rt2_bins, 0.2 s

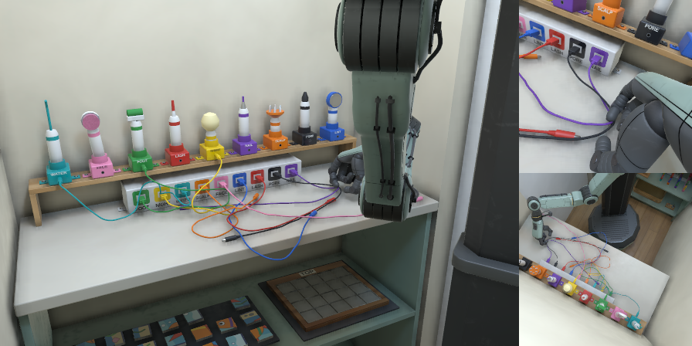R 346 -528 14, 16 30 -94, 88 -48 0, 14, tips 22 34 129, 23 82 130, 8 52 88, -13 48 80. Base. Camera -127 633 533, 51 -79 -35, -84 -54 -2

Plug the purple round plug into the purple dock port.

0 128 128 128 128 128 128 220 128 126 128 128 127 128 128 128 129 128 128 128 128 128 128
